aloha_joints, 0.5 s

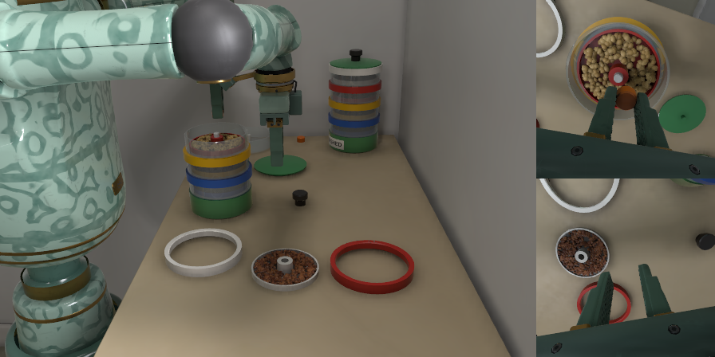R joints 99 13 -98 95 -119 99 -125, 443 -4 997, 0 0 -100, 6 100 0, 30. L joints 99 48 -90 137 128 -111 125, 326 168 1035, 0 1 -100, 0 100 1, 22. Torso joints 351. Base. Camera 432 -853 1324, -1 92 -40, 100 -1 -4
[1.720, 0.836, -1.565, 2.383, 2.242, -1.934, 2.173, 0.20, 1.727, 0.223, -1.707, 1.650, -2.070, 1.728, -2.187, 0.27, 0.351, 0.000, 0.000, 0.000]

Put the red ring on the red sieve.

[1.710, 0.802, -1.570, 2.390, 2.220, -1.912, 2.202, 0.00, 1.696, 0.401, -1.780, 1.486, -2.038, 1.636, -2.448, 0.27, 0.351, 0.000, 0.000, 0.000]
